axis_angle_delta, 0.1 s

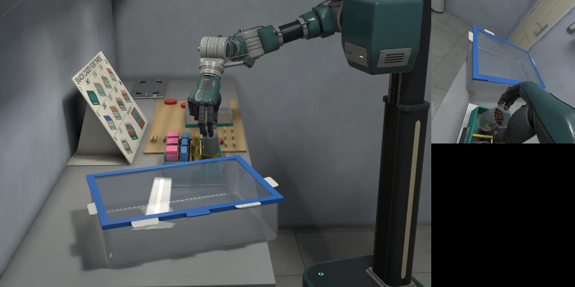R 616 173 148, 0 0 -100, 53 85 0, 37, tips 15 19 124, 24 71 125, 6 72 125, -10 43 56, -22 42 51. Base. Camera 1013 1654 644, -25 -91 -33, -96 27 -2

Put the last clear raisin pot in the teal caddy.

position: 0.1 0.1 -0.2; gripper: 2.2; thumb: 0.1 1.1 -0.2; index: 0.0 -0.5 -0.1; middle: 0.0 -0.5 -0.1; ring: 0.0 0.0 0.0; little: 0.0 0.0 0.0
